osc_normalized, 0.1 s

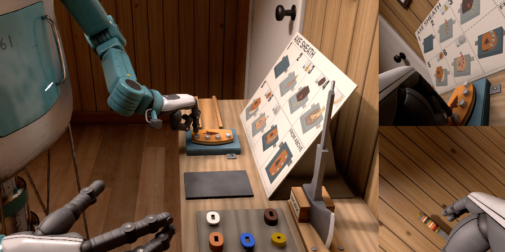R 416 -239 253, 45 89 9, 89 -45 5, 96, tips 15 -12 123, 21 106 124, 4 106 125. L 357 330 61, 31 31 -90, -54 -72 -43, 0, tips 21 -44 80, 17 -47 124, 6 -44 74. Base. Camera 584 -595 552, -22 86 -45, 97 25 -1

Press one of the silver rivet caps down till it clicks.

[0.000, 0.000, 0.000, 0.000, 0.000, 0.000, -1.00, 0.000, 0.000, 0.000, 0.000, 0.000, 0.000, 0.000, 0.000, 0.000, -0.005, -0.002, -0.032, 0.005, 0.004, 0.004, 1.00, 0.000, 0.000, 0.000, 0.000, 0.000, 0.000, 0.000, 0.000, 0.000, 0.000, 0.000, 0.000]
